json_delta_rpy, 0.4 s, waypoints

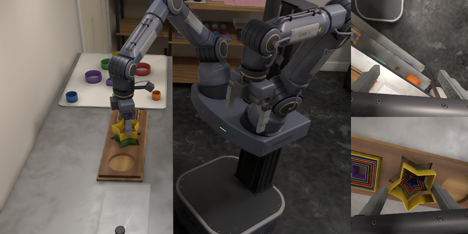R 551 -39 83, 0 0 -100, 25 97 0, 84. L 372 328 291, 0 0 -100, 0 100 0, 110. Base. Camera 953 841 833, -46 -66 -60, -84 54 4

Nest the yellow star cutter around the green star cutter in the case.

{"right": {"position": {"x": -0.4, "y": 0.2, "z": -7.0}, "grip": 0.71}, "left": {"position": {"x": -0.1, "y": -0.7, "z": 0.3}, "rotation": {"roll": 0.0, "pitch": -0.1, "yaw": 0.0}}, "base": {"forward": 0.1, "left": -0.4, "turn_left": 0.1}}
